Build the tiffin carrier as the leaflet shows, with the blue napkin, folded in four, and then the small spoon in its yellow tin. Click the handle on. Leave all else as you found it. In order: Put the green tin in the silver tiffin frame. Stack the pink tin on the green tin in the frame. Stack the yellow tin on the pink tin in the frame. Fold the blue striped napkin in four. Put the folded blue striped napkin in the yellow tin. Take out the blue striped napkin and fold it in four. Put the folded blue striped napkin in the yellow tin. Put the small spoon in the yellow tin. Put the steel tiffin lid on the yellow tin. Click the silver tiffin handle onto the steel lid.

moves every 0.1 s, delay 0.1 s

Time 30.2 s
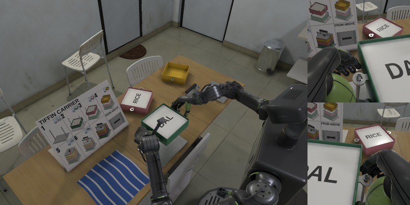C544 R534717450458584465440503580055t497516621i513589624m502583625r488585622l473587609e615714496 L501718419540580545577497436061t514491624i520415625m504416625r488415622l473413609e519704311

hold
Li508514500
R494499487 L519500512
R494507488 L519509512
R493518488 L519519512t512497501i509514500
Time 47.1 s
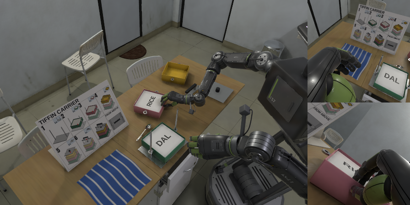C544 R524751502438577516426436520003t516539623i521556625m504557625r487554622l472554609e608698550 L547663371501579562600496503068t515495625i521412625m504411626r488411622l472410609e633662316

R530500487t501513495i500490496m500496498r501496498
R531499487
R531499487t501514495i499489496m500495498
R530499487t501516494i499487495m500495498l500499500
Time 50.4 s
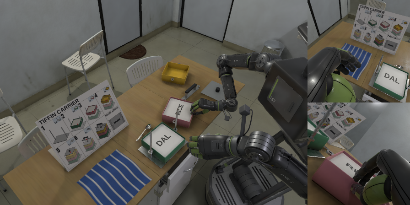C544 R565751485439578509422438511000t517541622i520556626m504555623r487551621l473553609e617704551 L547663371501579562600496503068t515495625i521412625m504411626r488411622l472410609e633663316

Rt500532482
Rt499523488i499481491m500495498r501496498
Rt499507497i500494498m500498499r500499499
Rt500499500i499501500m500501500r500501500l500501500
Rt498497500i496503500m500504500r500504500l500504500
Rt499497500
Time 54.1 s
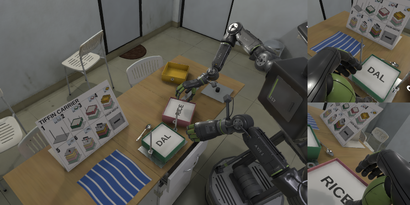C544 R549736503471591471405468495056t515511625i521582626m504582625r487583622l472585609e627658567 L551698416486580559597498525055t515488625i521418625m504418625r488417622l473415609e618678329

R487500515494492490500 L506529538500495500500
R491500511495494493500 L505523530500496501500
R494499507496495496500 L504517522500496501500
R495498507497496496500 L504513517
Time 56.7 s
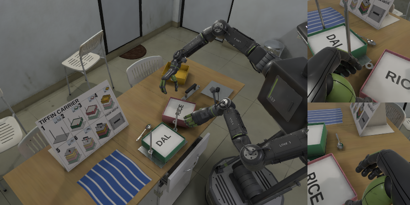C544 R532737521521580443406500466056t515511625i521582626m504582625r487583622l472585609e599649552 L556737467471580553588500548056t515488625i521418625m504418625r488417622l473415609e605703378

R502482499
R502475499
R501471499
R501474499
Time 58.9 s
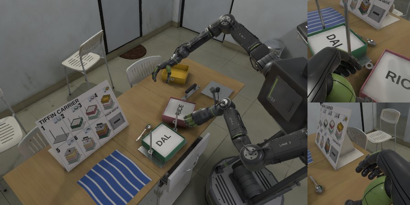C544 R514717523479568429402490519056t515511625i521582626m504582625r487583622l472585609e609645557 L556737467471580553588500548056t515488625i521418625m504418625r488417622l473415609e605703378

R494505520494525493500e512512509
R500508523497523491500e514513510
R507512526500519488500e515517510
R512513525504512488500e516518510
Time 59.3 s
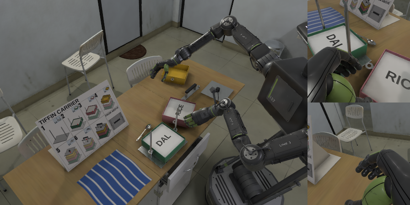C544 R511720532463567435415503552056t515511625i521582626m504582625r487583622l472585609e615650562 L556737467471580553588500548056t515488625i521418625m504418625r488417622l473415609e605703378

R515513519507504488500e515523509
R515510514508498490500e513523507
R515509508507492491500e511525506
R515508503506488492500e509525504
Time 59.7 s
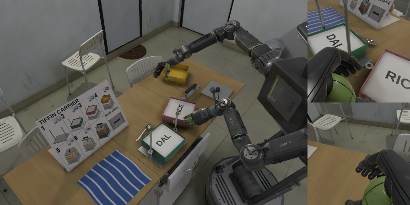C544 R516727541472578443418512556056t515511625i521582626m504582625r487583622l472585609e621660565 L556737467471580553588500548056t515488625i521418625m504418625r488417622l473415609e605703378

R515507498505485493500e508526502
R515504493504482495500
R514503489502480497500
R513500485501479499500e500525497
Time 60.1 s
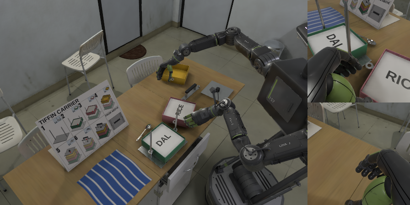C544 R523730540493583444408516536056t515511625i521582626m504582625r487583622l472585609e623671566 L556737467471580553588500548056t515488625i521418625m504418625r488417622l473415609e605703378

R512500481499478501500e498521496
R511496480498478503500
R510497479498478503500
R508493480497479505500
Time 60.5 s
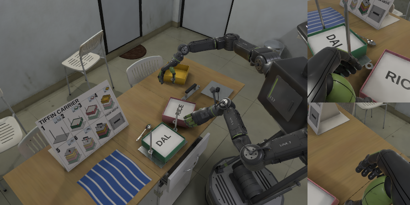C544 R528730532509582443401515505056t515511625i521582626m504582625r487583622l472585609e622679564 L556737467471580553588500548056t515488625i521418625m504418625r488417622l473415609e605703378

R508493481496481506500
R507492484497483506500e495511495
R506493485497486505500e495507496
R505493487497489505500
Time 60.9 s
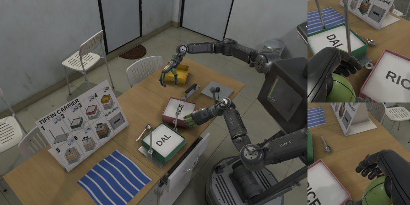C544 R531727524518580444403506477056t515511625i521582626m504582625r487583622l472585609e620684562 L556737467471580553588500548056t515488625i521418625m504418625r488417622l473415609e605703378

R504495490498491504500
R503495494499494503500
R502497497499497502500
R502498498
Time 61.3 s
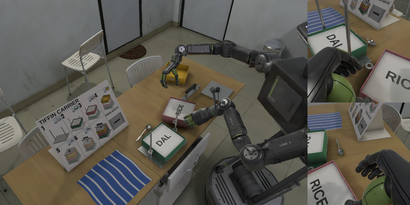C544 R532725521520580444406500466056t515511625i521582626m504582625r487583622l472585609e619687561 L556737467471580553588500548056t515488625i521418625m504418625r488417622l473415609e605703378

hold
hold
R501508499 L500507500
R501518498 L500516501
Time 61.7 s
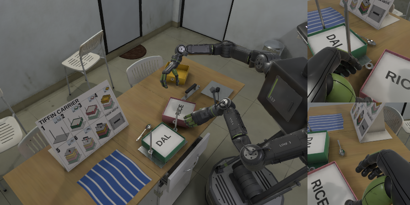C544 R532726521520580443406500466056t515511625i521582626m504582625r487583622l472585609e619688560 L556737467471580553588500548056t515488625i521418625m504418625r488417622l473415609e606703378

R502529497 L499523502
R502536498 L499525503e513519507
R502538498 L500526502
R502534497 L501525501
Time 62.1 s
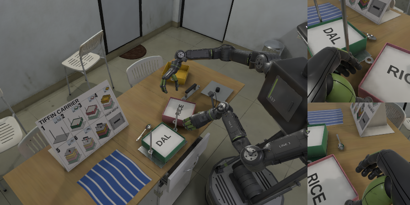C544 R532740520521580443406500466056t515511625i521582626m504582625r487583622l472585609e619695557 L555747469472580553588500548056t515488625i521418625m504418625r488417622l473415609e610710381

R502531497 L501521500500500501500e511514505
R502528498 L501516500e513516506
R502522498 L501508500e509511504
R502517498 L501502500
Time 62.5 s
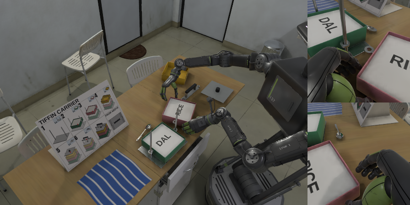C544 R532753519520580443406500466056t515511625i521582626m504582625r487583622l472585609e618702553 L555756469471580553588500548056t515488625i521418625m504418625r488417622l473415609e614716382

R501508499
R501502499
hold
hold
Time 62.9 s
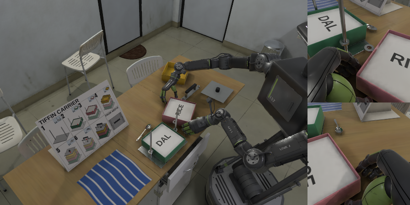C544 R532757519520580443406500466056t515511625i521582626m504582625r487583622l472585609e618703552 L555756469471580553588500548056t515488625i521418625m504418625r488417622l473415609e614716382

hold
hold
hold
R501498499 L501498498
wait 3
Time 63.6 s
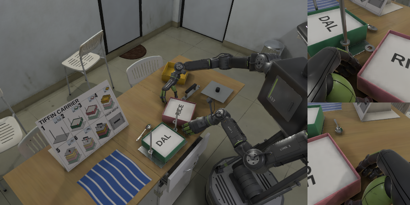C544 R532757519520580443406500466056t515511625i521582626m504582625r487583622l472585609e618703552 L555756469471580553588500548056t515488625i521418625m504418625r488417622l473415609e614716382

R504498494 L498499506
R506498487 L495499512
R508499484 L494498515
R508499484 L495498515
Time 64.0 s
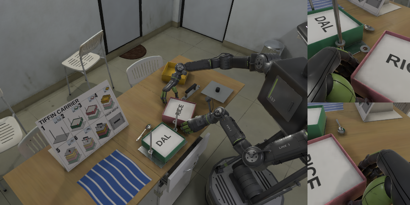C544 R534756515520580444406500466058t513510624i521583626m504582625r487583622l472585609e620703553 L553756472471580552588500548059t512491624i521417625m504418625r488417622l473415609e614715386

R508499483t503502500 L494498516
R509500482t506508500i501496500m500498500r500496500l500495500e504498503 L495498517t507491500i501506500m500502499r500505500l500505500
R508501484t511522498i502487499m500495499 L497497514t509474499i502515500m500506499
Rt511538494i502477498m500490498 Lt513457494i502525498m500510498
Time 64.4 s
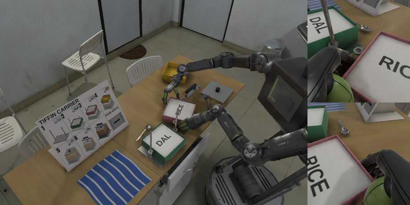C544 R535756513519581445406500467063t504507623i518590625m503582625r487580622l472581609e621702555 L551756475471581551587500549067t503496623i518411625m504418625r488421622l473419609e614714391

Rt513548488i503471497m501487497 Lt514448489i502530497m501513498
Rt513544490i503473497m501488497 Lm501513497
R506500487t513537494i503476499m501489498 L499496511
R506491487t513528497i503480500m501491499 L499487511t516457491i503528497m501512497e495493507
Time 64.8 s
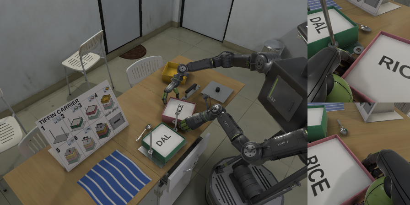C544 R535756513519581445405500468059t502512622i517590625m503583625r487579622l472580609e621701555 L551756475471581551587500550062t500491622i518410625m503417625r488422622l473420609e614714391

R506479486t513520499i503484500m501493499 L499475510t516464495i503525498m501511498e492489504
R506468486498498499500t513514500i503487500m501495499 L500461510t516475498i503520499m501508498e490487502
R507460485t513510501i503488501 L500454508503504502500t516483500i503516500m501506499e489485501
R506453483498498499500t513508502i503490501m501497500 L498446505t516488501i503513500m501505499e482475497
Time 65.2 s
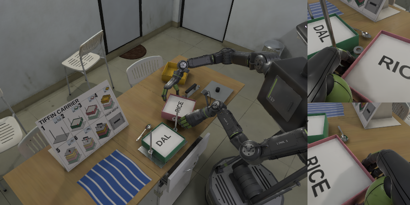C544 R535744512518581445405500469061t502510623i517591625m503583625r487579622l472580609e622694559 L550745475471581551587500549062t499490622i518409625m503417625r488422622l473420609e610710389

R505447481498499499500t513510501m501496500 L496441503502504501500t516491502i503512501m501504500e474460494
R504446481t513517500i503486500m501495499 L496439502502504501500t516492502i503511500m501503500e473452494
R504445481497499499500t514527498i503481500m501492499 L496439502502505501500t516487502i503513501m501504500e476447494
R504444480497500499500t514536494i503476499m501489498 L496439501t516478500i503518500m501506499e479442493
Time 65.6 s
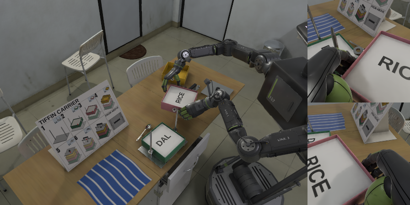C544 R533722509517581444405499470061t501510623i517590625m503583625r487579622l472580609e621681563 L548722471472581551588500547064t498492622i518410625m503417625r488422622l473420609e600692383

R504445478498500499500t515535494 L496440499503505501500t517467497i503523499m501509499e483440491
R502448472498501499500t515533495i504477499m502490498 L492443493503506501500t517464495i503525498m501510498e489443484
R499453465497502499500t515529496i504479499 L487449484502507501500i503524498e495454479
R495463455497504499500t515524498i504481500m502491499 L481459474502509501500t517467496e501475471
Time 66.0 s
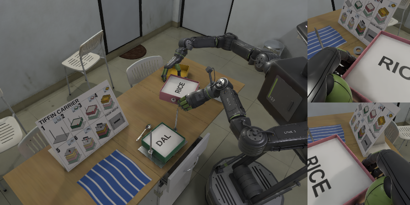C544 R531700502514581443403500475060t501512623i517591625m503584625r487579622l472580609e617676563 L544701464474581552590500544061t498490622i518410625m503417625r488422622l473420609e595669374

R492474447498506499500t515519499i503484500m501493499 L477470467503511501500t517471498i503522499m501509499
R489485442498506499500t514514500i503486500m501494499 L474481461503512501500t517476499i503519500m501508499
R488492440498506500500t515512501i503487501 L473488459502513501500t517481500i503516500m501506499
R489495439498507500500t514510501i503488501m501495500 L473492459502513501500t517486501i503514500m501505499
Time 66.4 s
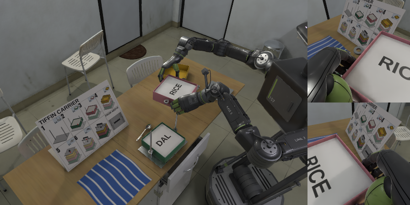C544 R524694484508581442401501488061t501511622i517591625m503583625r487579622l472580609e604684554 L533693444482581555595500532062t499490622i518410625m503417625r488422622l473420609e599667356

R489494439497508500500t514513501i503487501 L474493460503513501500t516487501i503514500e511501474
R489494440497507500500t514520499i503484500m501493499 L476493462503512501500t516485501i503515500e510499479
R489495443498507501500t515525498i503482500m501492499 L477492465502511502500t516479500i503518500m501507499
R492496452498505501500t515527497i503481499 L483493475502510502500t516474499i502520500m501508500
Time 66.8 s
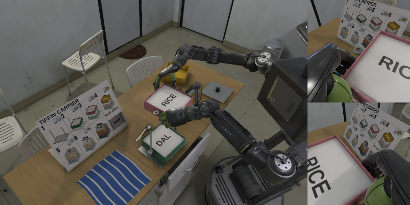C544 R518693464500581442400501501061t501511622i518590625m503583625r487579622l472580609e591689540 L521693423490581558598499518063t500491622i518409625m503417625r488422622l473420609e604667345

R496495463498503501500t515526498 L489493487502508501500t515473498i502521499m501508499
R501497476t515524499i503482500 L497495500502505501500t515473498
R503497485t515521499i503484500m501493499 Lt515474498
Rt514519500i503485500m501494499 Lt515475499i503520500
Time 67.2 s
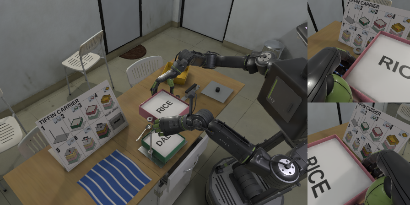C544 R515692457497581442400500506060t501511622i518590625m503583625r487579622l472580609e587690535 L517692416492581558599500513062t500490622i518409625m503417625r488422622l473420609e605668344

Rt514517500i503486500 Lt515476499i503519500
R505499488498498500500t514515500i503487500m501495499 L505497512t515477499m501508499
R507507488498499499500 L507506513503504499500t515478499
R510517489499500499500 L508517514
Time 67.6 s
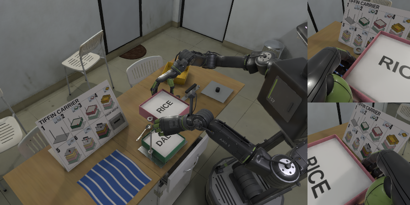C544 R516693457497581441400501506061t501510622i518590625m503583625r487579622l472580609e587691535 L517693416493581558599500513062t500490622i518409625m503417625r488422622l473420609e605669344

R508527490t514518500i503486500 L508527514503504499500
R506532490t515520500i502485500m501494499 L506530514e500517505
R504529489499498500500 L505528513e499515506
R504523488 L505522513e499512506
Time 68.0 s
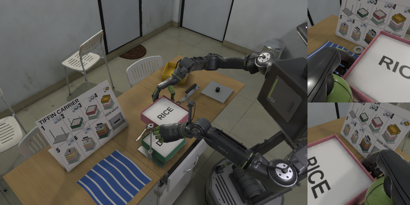C544 R517706457497582442400502507061t501510622i518590625m504583625r487579622l472580609e591695537 L518707416494580559599498512062t500490622i518409625m504417625r488422622l473420609e606675343

R504519488 L505517513
R504515489 L505513513
R504508489 L505506514
L505500513
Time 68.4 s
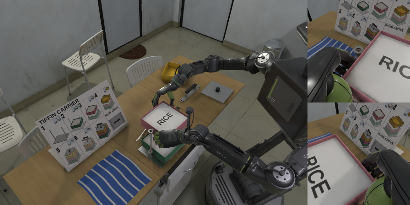C544 R517714457498582443400502507061t501511622i518590625m504583625r487579622l472580609e593698537 L518714416494580559599498512062t500490622i518409625m504417625r488422622l473420609e607679344

L505496513
hold
R503498489
R503501489 L505499513
R503505489498498500500 L505503514
